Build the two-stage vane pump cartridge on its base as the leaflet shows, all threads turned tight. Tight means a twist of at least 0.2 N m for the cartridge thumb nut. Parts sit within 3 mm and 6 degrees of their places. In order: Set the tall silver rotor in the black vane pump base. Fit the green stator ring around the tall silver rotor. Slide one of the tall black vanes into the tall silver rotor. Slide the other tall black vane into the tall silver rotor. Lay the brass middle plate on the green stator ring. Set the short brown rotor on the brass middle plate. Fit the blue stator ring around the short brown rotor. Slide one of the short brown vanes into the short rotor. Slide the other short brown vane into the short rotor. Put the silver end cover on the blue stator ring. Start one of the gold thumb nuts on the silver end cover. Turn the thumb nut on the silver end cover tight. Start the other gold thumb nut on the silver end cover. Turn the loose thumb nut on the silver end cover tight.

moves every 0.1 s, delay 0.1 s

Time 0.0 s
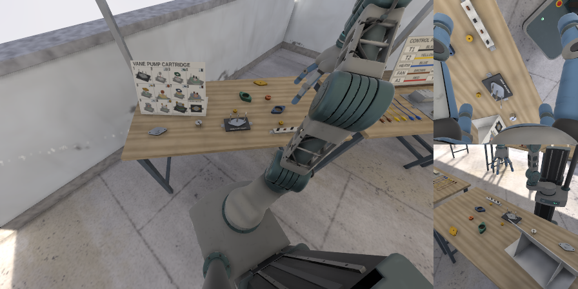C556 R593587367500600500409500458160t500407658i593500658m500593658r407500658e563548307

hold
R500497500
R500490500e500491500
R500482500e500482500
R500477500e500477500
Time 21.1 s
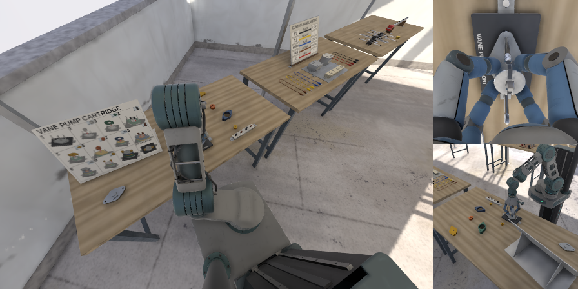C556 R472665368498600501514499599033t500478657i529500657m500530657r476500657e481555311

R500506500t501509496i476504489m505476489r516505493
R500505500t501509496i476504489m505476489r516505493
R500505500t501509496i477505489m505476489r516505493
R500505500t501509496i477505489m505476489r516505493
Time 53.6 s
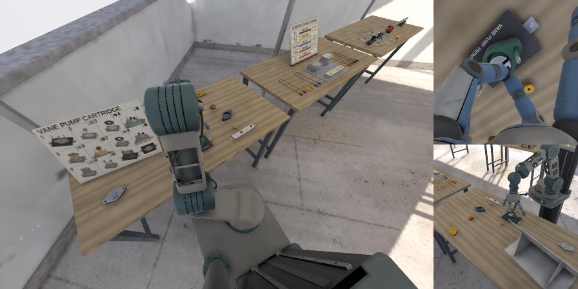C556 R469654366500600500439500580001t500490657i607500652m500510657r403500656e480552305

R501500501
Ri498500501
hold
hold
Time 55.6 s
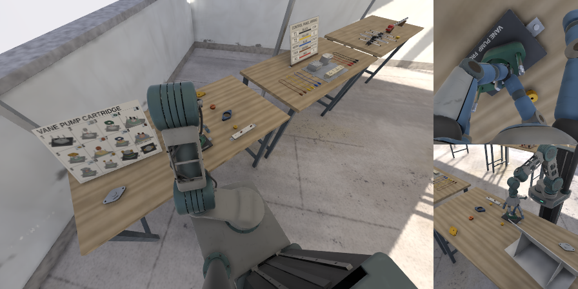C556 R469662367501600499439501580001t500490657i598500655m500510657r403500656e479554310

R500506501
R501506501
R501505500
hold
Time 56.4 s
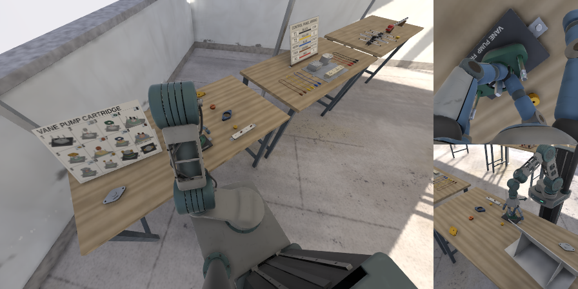C556 R469665367501600499439501580000t500490657i598500655m500510657r403500656e479555312

Rt500504498i499500500m500493496
Rt500488505i498500501m500509504r501500501
Rt500459509i497500501m500537508r502500501
Rt500437506i497500502m500566506r503500502
Rt500428500m500574501
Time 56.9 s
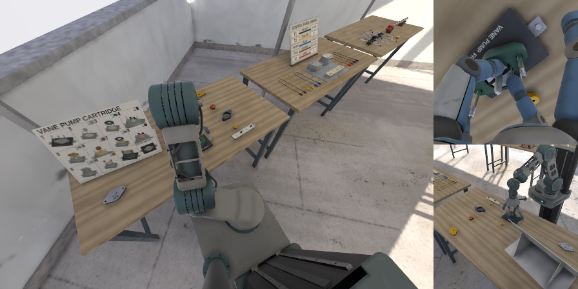C556 R469664368501600500439500580026t500477662i596500656m500522661r404500656e479555312

Rt500443498i498500501m500550497r502500501
Rt500449497m500532492
Rt500446494
Rt500440491
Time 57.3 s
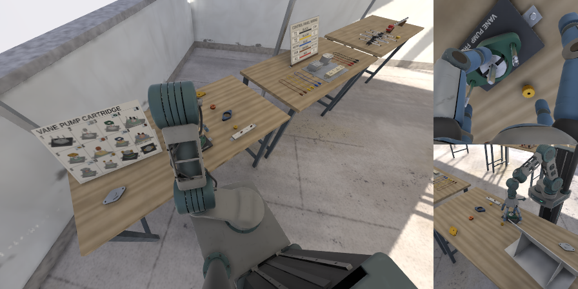C556 R468663370500600502439499579107t500461664i594500657m500587660r406500658e479555311

Rt500433487
Rt500433483
R501500499t500490495i496500500m500497500r504500500
R499491501501500501500t500519504i488500500m500488500r512500500
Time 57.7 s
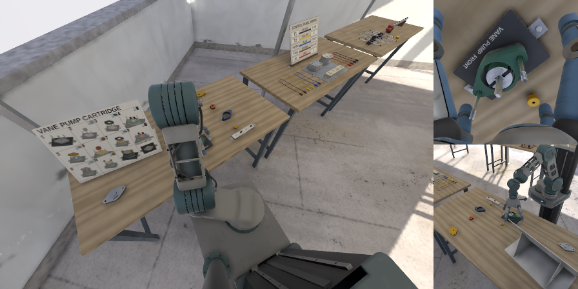C556 R469665367501600499439501579160t500393650i593500658m500593658r407500658e479555311

R499479500504499502500t500525507i488500500
R496464500511497507500t500520504i489500500m500489500r511500500
R489452500519495512500t500514501i489500500m500490500r510500500
R477450502521494514500t500513501i489500500m500489500r511500500
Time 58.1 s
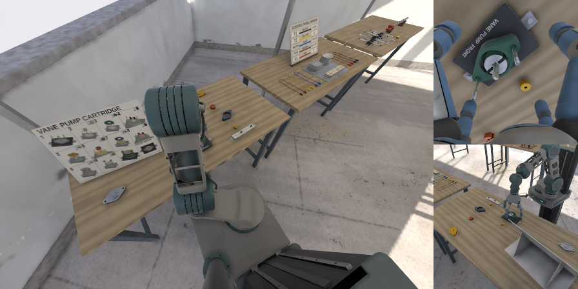C556 R466651367491598515437483576139t500421658i579500658m500579658r421500658e482550297

R464457505517493513500t500512500i489500500m500489500r511500500
R458473508516493514500t500511500i489500500m500490500r510500500
R461488508518494515500t500511500i489500500m500490500r510500500
R470498505514497512500t500511500i489500500m500489500r510500500
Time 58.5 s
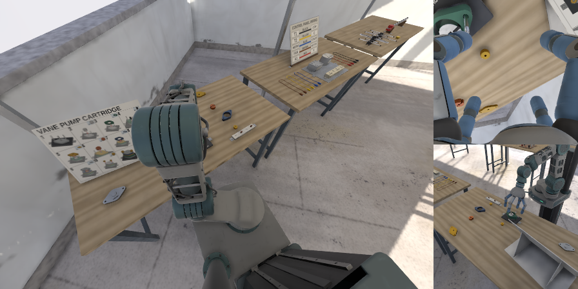C556 R450638371469588537437452561112t500435658i566500658m500567658r433500658e484548284

R479503503508498507500t500511500i489500500m500489500r511500500
R489504502t500511500i489500500m500489500r511500500
R496502501t500510500i488500500m500489500r511500500
Rt500505500i495500500m500490500r511500500
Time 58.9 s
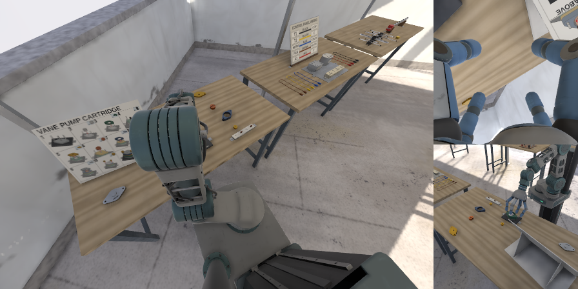C556 R444639371463583543439444556090t500447658i555500658m500556658r443500658e483548284

Rt500504500i495500500m500495500r505500500
Ri498500499m500498499r501500499
Ri497500499m500498499r502500499 B500500498
B500500492
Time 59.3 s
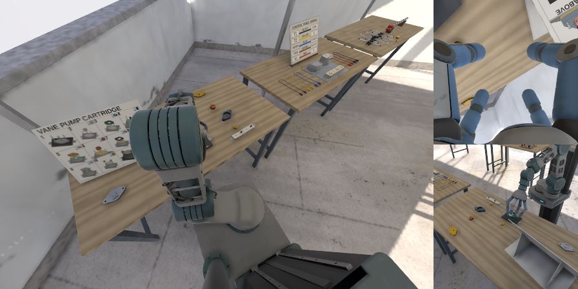C556 R444639372463583543439444556078t500452658i549500658m500549658r450500658e483548285

B500500481
Ri499500500m500499500 B500500468
R501500501 B500500457
B500500449
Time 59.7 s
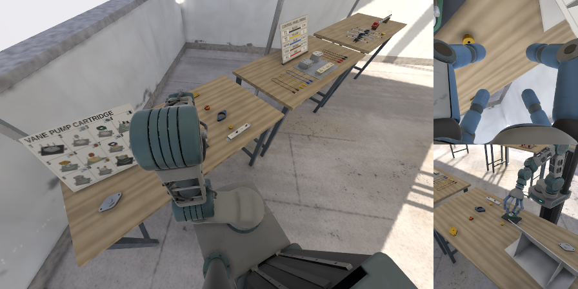C556 R444639372463583543439444556076t500452658i548500657m500548657r452500657e483548285

B500500441
B500500435
R501500501 B500500429
B500500426
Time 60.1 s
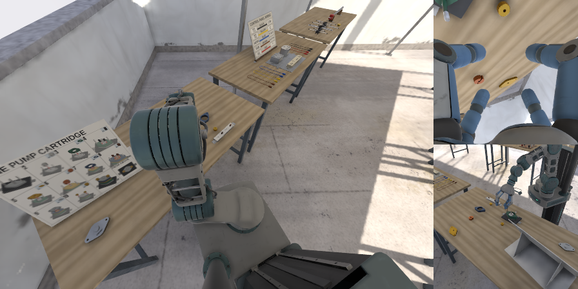C556 R444639372463583542439444556076t500452658i548500657m500547657r452500657e483548283

B500500423
B500500423
B500500424
B500500427
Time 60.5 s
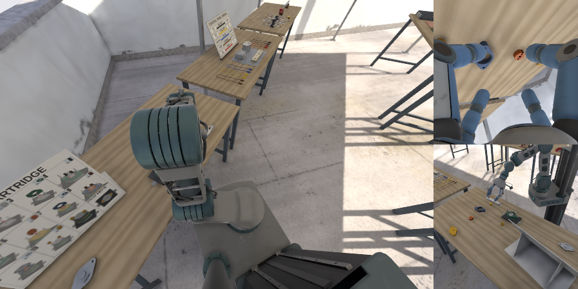C556 R444639372463583542439444557076t500452658i547500657m500547657r452500657e483548285

B500500432
B500500438
B500500446
R500500499 B500500455
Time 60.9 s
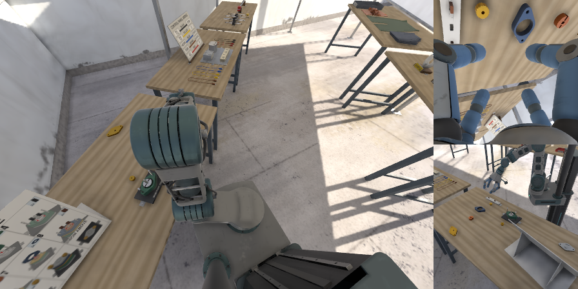C556 R444639372463583542439444557076t500452658i547500657m500547657r452500657e483548284

B500500465
R499500499 B500500476
B500500487
R499500499 B503500498
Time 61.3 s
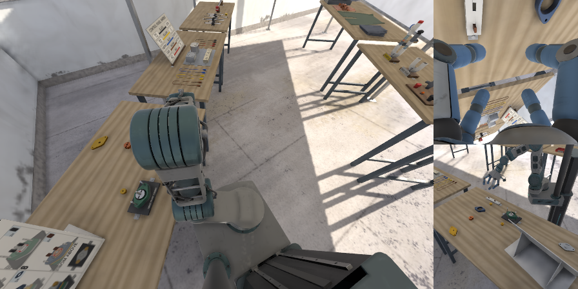C556 R444639372463583542439444557076t500452658i547500657m500547657r452500657e483548285

B512500509
B524501519
B536501529
R499501501 B547502534
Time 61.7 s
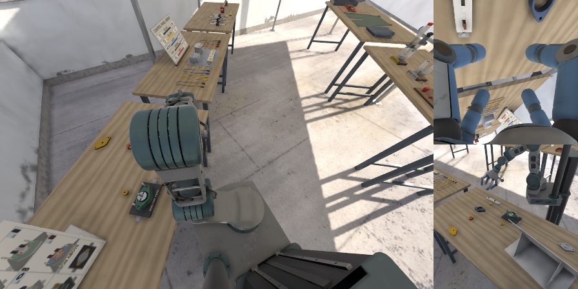C556 R444639372463583543439444556076t500452658i547500657m500547657r452500657e483548285

B554502539
B559502543
R499500500 B560503544
B559503544
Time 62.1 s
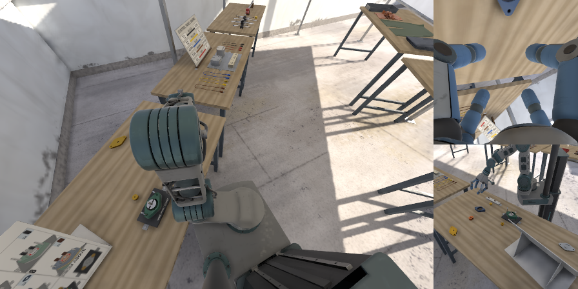C556 R444639372463583542439444556076t500452658i547500657m500547657r452500657e485548282

B554502538
B546501531
B536501525
B524501518
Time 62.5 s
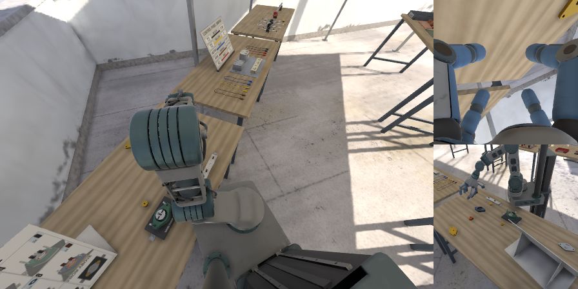C556 R444639371463583542439444557076t500452658i547500657m500547657r452500657e483548284

R501499499 B511500508
hold
hold
hold
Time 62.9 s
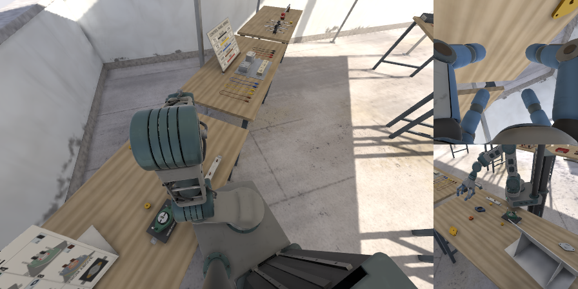C556 R444639372463583542439444556076t500452658i547500657m500547657r452500657e483548285

hold
R491503500499502501500 B500500500
R480507499498504503500
R466513500496508506500
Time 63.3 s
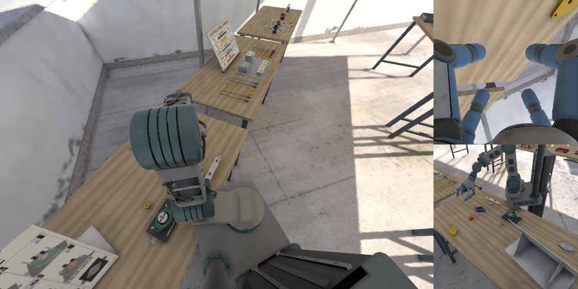C556 R441640372463583542441444558076t500452658i547500657m500547657r452500657e483548285

R456518499493512510500
R449520499490515514500
R446521499487518516500
R445522499485519515500
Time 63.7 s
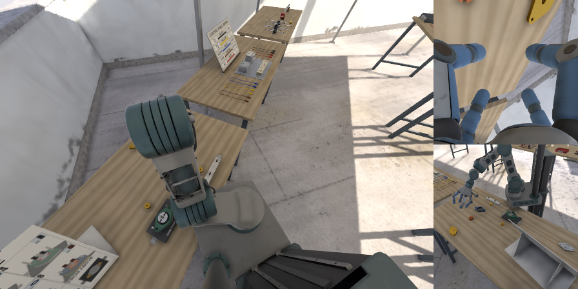C556 R420648371457581539467445577076t500452658i547500657m500547657r452500657e475552295

R445522499483520511500
R445522500480520503500
R448521500478518496500
R456519500482514494500
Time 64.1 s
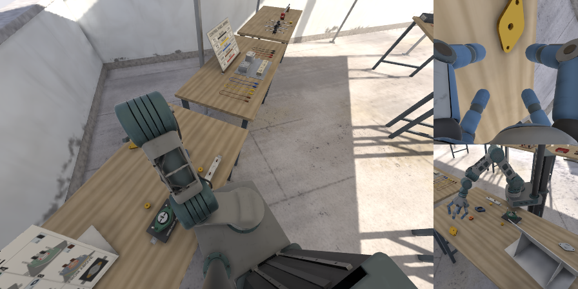C556 R397658370463589527494469595076t500452658i547500657m500547657r452500657e461560307

R465516500488511494500
R476512500493507497500
R485509500497504499500
R494505500
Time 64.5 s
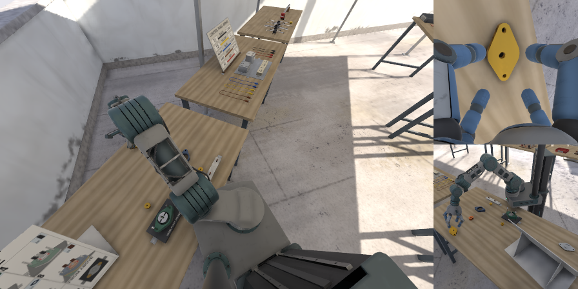C556 R386664370471594519504481598076t500452658i547500657m500547657r452500657e451568313

hold
hold
hold
hold
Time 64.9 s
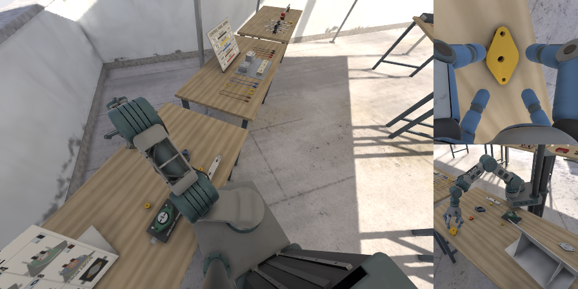C556 R385664370471594519504481598076t500452658i547500657m500547657r452500657e450569313

hold
R497503502496500495500
R494506504493500489500
R492511505490500486500
R491513505489500485500
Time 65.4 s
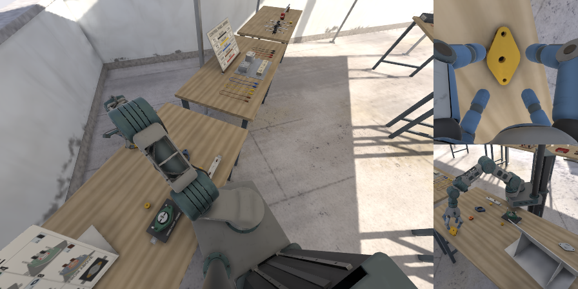C556 R384666371481597513502487599076t500452658i547500657m500547657r452500657e445576319

R492516504491500486500
R494518503493500489500
R497517501496500494500
R499515501498500498500
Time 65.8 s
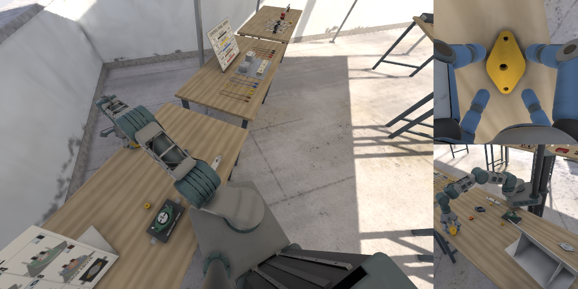C556 R382673372499600501501499600076t500452658i547500657m500547657r452500657e438592328

R500511500
R500508500
R500504500
hold
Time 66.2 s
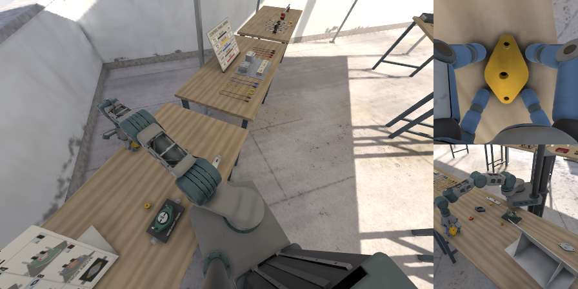C556 R382677372500600500501500600076t500453658i547500657m500547657r452500657e437594329

hold
Rt500505499i496500500m500495500r504500500
hold
Rt500505500i496500500r504500500
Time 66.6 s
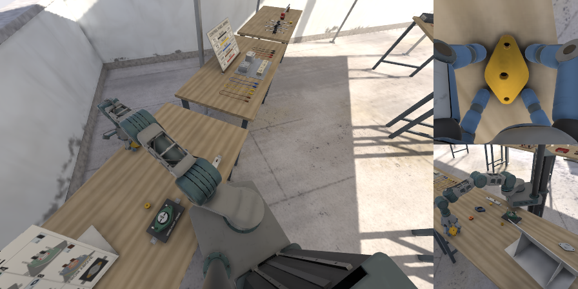C556 R382677372500600500501500600070t500456657i545500657m500545657r453500657e437594329

Rt500504500i496500500m500496500r504500500
R499502500t500504500i496500500m500496500r504500500
Rt500504500i496500500m500496500r504500500
Rt500504500i496500500m500496500r504500500
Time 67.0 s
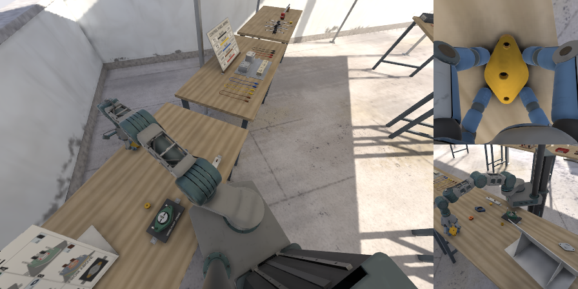C556 R382677372500600500501500600063t500460657i542500657m500542657r456500657e437594329

Rt500499500i501500500m500496500r504500500
Rm500501500r504500500
Rm500501500r504500500
Rt500503499i495500499m500496499
Rt500510497i485500496m500485496r514500496
Rt500516495i475500492m500475492r523500492
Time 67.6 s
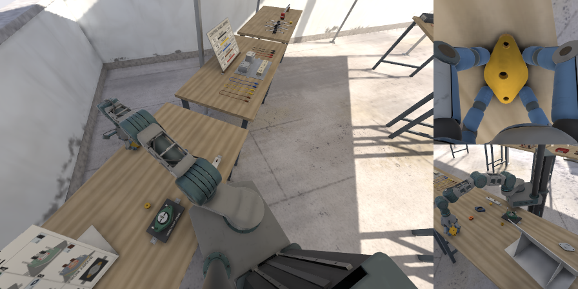C556 R382677372500600500501500600062t500460657i542500657m500541657r460500657e437594329

Rt500517494i474500490m500473490r526500490
Rt500516495i475500491
Ri475500491e502496504
Re504493509
Re505494511
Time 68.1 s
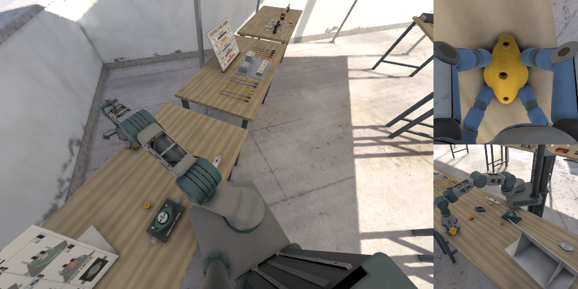C556 R382677372500600500501500600058t500462656i539500657m500539657r462500657e438592331

Re506496511
Re507499511
Re508502512
Re508505511
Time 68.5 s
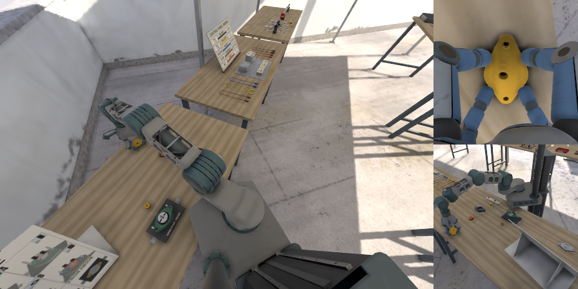C556 R381677372500600500501500600058t500462656i539500657m500539657r462500657e439591334

Re508506509
Re508510509
Re509512508
R502495498500498500500
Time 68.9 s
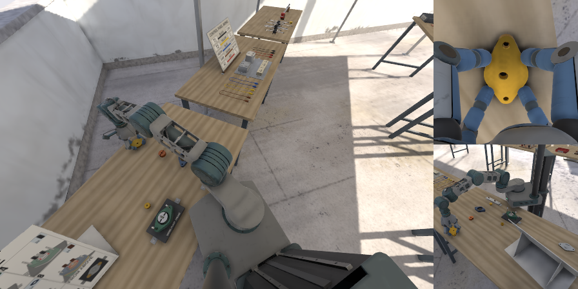C556 R381677372500600500501500600058t500462656i539500657m500539657r462500657e443595338

R503486496500495500500e510493500
R507475487502488503500
R516472475505480507500t500513496i479500492m500480492r520500492
R523472465509473510500t500508499i490500497m500491498r509500498
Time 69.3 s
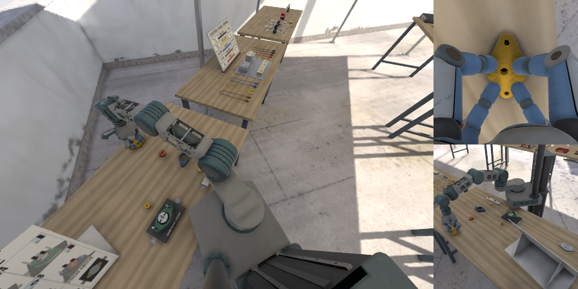C556 R384671368497600502489497599021t500476652i518500649m500517649r483500649e452584336

R525476462512469511500t500493506i511500509m500512509r488500509
R517486475508479508500t500492506i512500510m500513510r487500510
R507497490t500495505i510500508m500510508r490500508
R500502499500499499500i501500503m500502503r498500503
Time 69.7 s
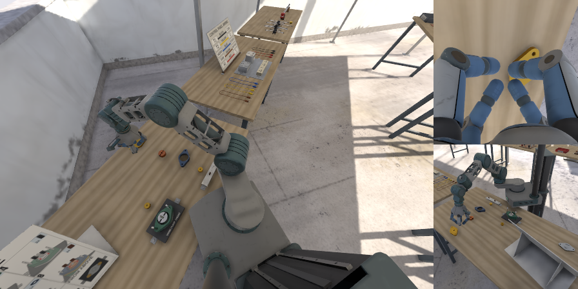C556 R391662357481597512458481589031t500472657i523500656m500523656r477500656e467570330

Rt500504501i497500501m500497501r502500501
Rt500505500i496500500m500496500r504500500
Rt500505500i495500500m500496500r504500500
Rt500506500i495500500m500495500r504500500
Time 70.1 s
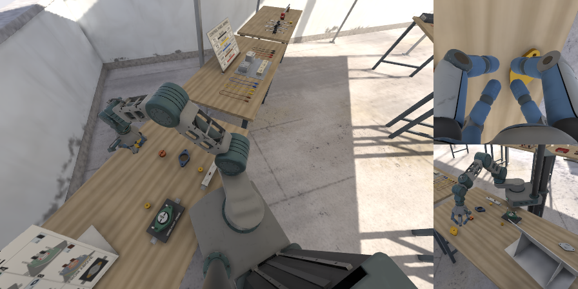C556 R391663356482598512458481589025t500477658i521500657m500521657r478500657e467571330

Rt500505500i495500500r504500500
Rt500505500i495500500m500495500r504500500
Rt500506500i495500500m500495500r504500500
Rt500505500i495500500m500495500r499500500
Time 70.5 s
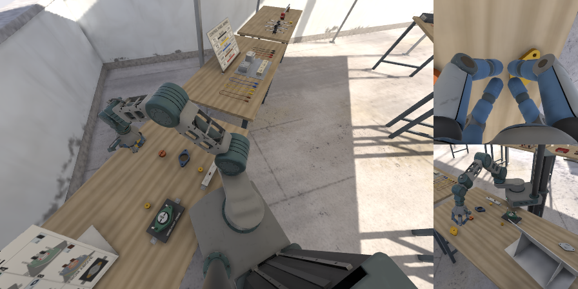C556 R391663356482598512458482589014t500483658i515500658m500516657r483500657e467571330

Rt500505500i495500500m500495500
Rt500506500i495500500m500495500
Rt500506500i494500500m500495500
Rt500504500i496500500m500497500r502500501
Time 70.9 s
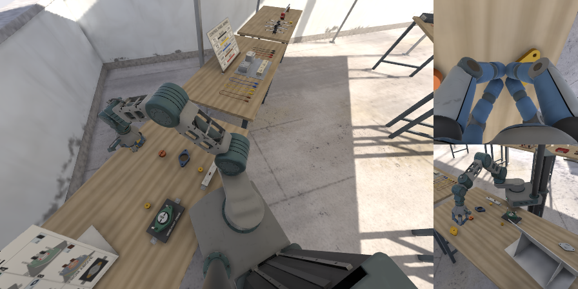C556 R391663356482598512458482589005t500488658i512500658m500512658r482500657e467571330

R499500503500503502500t500485500i514500499m500514499r493500500
R497500508500508504500t500473500i524500498m500525499r481500500
R496501513499516506500t500463500i529500499m500532499r471500500
R495502516498523507500t500475499i527500499m500527500
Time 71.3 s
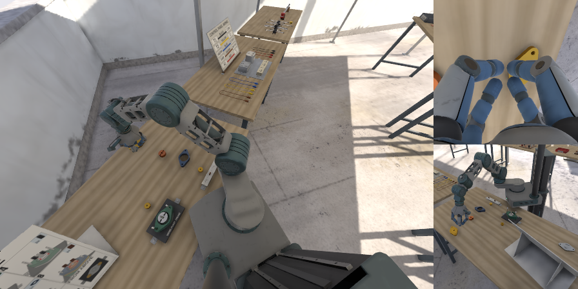C556 R390663359479597513466480592035t500472659i525500658m500526658r472500658e467571331

R494502515497524508500t500487498
R494501514498522509500
R496501512499517508500m500503499
R497502509499511506500
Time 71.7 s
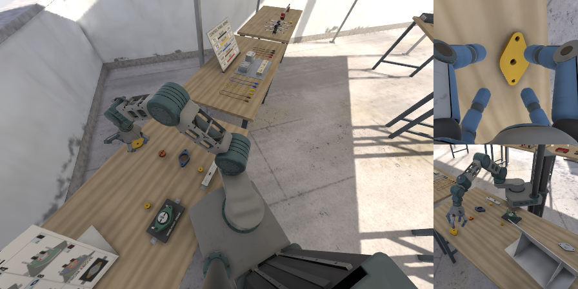C556 R388663364474595517497482598075t500453658i546500658m500547658r453500658e467571332

R498502506499506503500
hold
hold
R500500500
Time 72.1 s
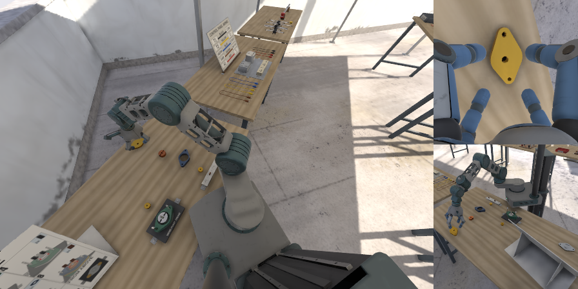C556 R387664367471594519509483598076t500453657i547500658m500548657r453500658e467572333

R497503502497498495500
R493507505494497489500
R489511507492495485500
R489513508491495484500
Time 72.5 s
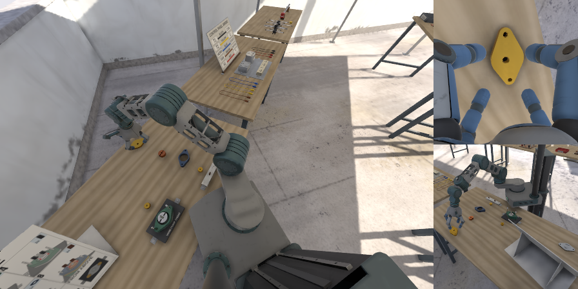C556 R385666368480597513504488599076t500453657i547500658m500548657r452500658e459578336

R491516507492495486500
R493519505493496489500
R496518503496498493500
R499515502
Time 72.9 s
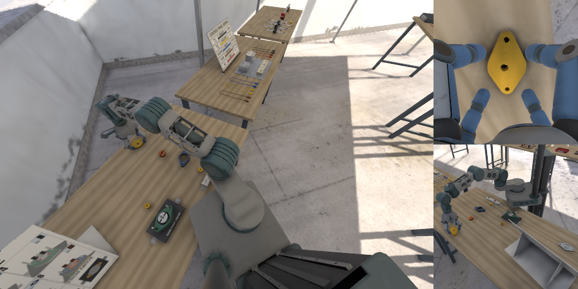C556 R383673371499600501496499600076t500453657i547500658m500548657r452500658e446593338

R500511500
R500508500
R500505500
hold
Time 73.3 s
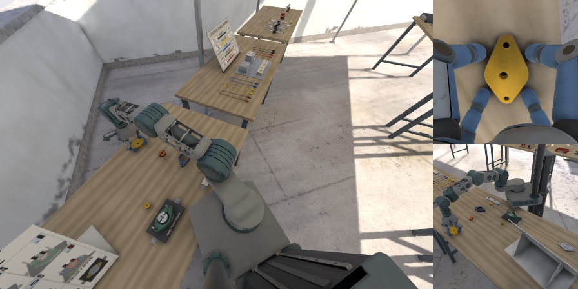C556 R382677371500600500496500600076t500453657i547500658m500548657r453500658e445595339

hold
R500503501499500500500t500505500i495500500m500496500r505500500
hold
Rm500495500
Rt500505500i495500500m500496500r505500500
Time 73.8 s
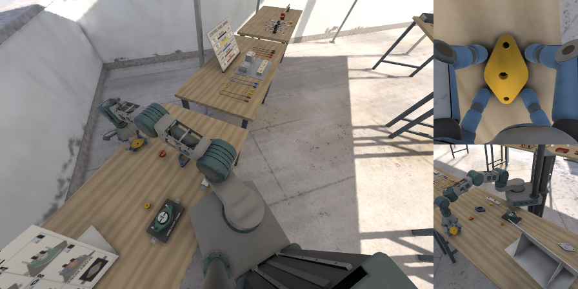C556 R382677371500600499496501600069t500457657i545500658m500545657r454500658e444596339

Rt500505500i495500500m500496500r505500500
Ri495500500m500496500r505500500
Rt500499500i495500500m500496500r505500500
Rt500499500i495500500m500501500r506500500
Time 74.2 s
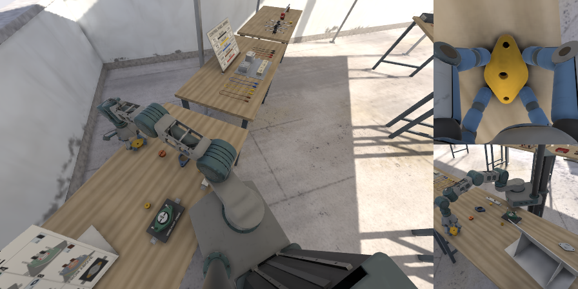C556 R382677371500600500496500600062t500460658i542500658m500541657r457500658e444596339

Ri494500500m500501500
Ri499500500r506500500
Rr506500500
Rt500504499i493500498m500494499r507500498
Rt500511497i482500495m500484496r516500495
R500503500t500517494i472500490m500475491r525500490
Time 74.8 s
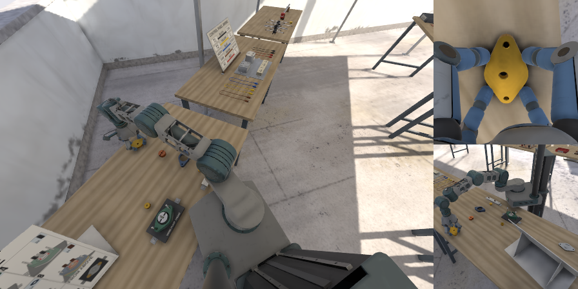C556 R382677371500600500496500600060t500461657i540500658m500540657r461500657e444596339

R500500500t500517494i471500489m500474490r527500489
R501497500
R501494500r526500490
R500490500
R501492500t500511497i479500492m500481493r520500493
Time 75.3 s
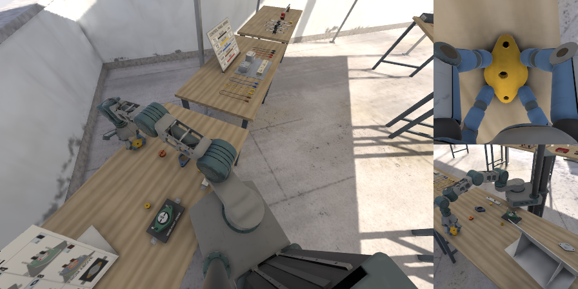C556 R382675371500600499496501600047t500467655i533500656m500533655r467500655e445594339

R499491501t500512496i478500491m500480492r521500492
hold
R500497500
R500497499
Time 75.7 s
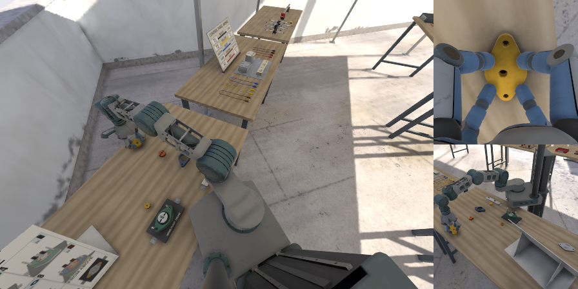C556 R382673371500600499496501600047t500467655i533500656m500533655r467500656e445594339

hold
R500499500
R500502500
R500504500
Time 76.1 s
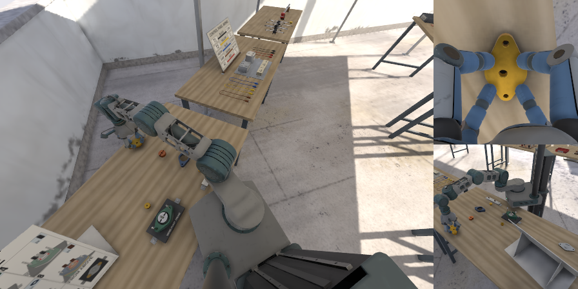C556 R382673371500600499496501600047t500467655i533500656m500533655r467500656e445594339

R501504499
R501503500
R500501500
hold
